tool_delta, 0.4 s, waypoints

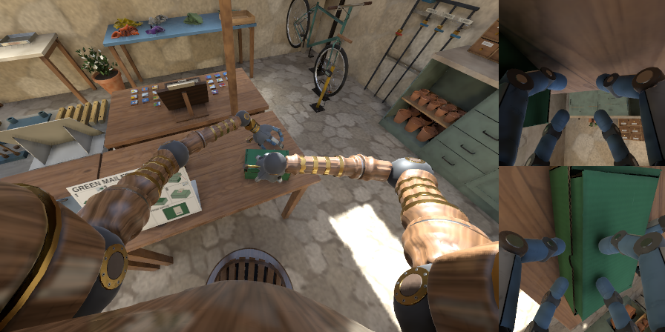R 96 726 469, 3 88 48, 73 -34 59, 68, tips 0 -44 179, 44 0 179, 0 44 179, -42 0 179. L 172 776 684, 74 67 -6, -42 53 74, 60, tips 0 40 179, 40 0 179, 0 -39 179, -39 0 179. Base. Camera 1626, 0 83 56, 100 0 0

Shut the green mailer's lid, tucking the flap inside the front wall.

R490491511504497501498t500500500i498500500m499498499r499499500 L500500500500500500500t500500500i499500499m500499500r500500500 B500500500
